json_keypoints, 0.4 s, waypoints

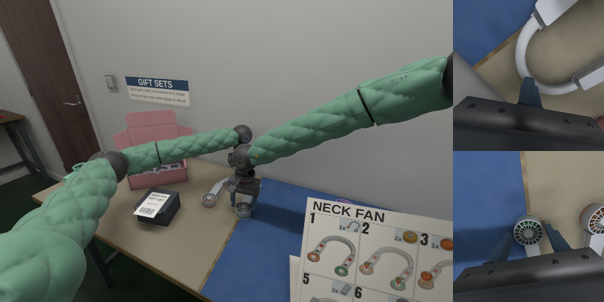R 671 189 41, 0 0 -100, -6 100 0, 67. L 858 265 34, 0 0 -100, -64 77 0, 0. Base. Camera 147 39 552, 82 34 -46, 38 -92 0
{"right": {"points": [670.4, 189.6, 160.8, 673.4, 145.9, 40.9, 668.1, 232.9, 40.7]}, "left": {"points": [857.7, 265.5, 153.9, 851.4, 272.8, 33.9, 864.2, 257.4, 33.9]}, "base": [0.0, 0.0, 0.000]}

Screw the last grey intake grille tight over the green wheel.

{"right": {"points": [670.4, 189.2, 160.1, 672.9, 150.5, 40.1, 668.6, 227.6, 40.0]}, "left": {"points": [857.7, 265.8, 148.0, 850.9, 273.3, 28.0, 863.7, 257.9, 28.0]}, "base": [-0.1, 0.1, 0.001]}
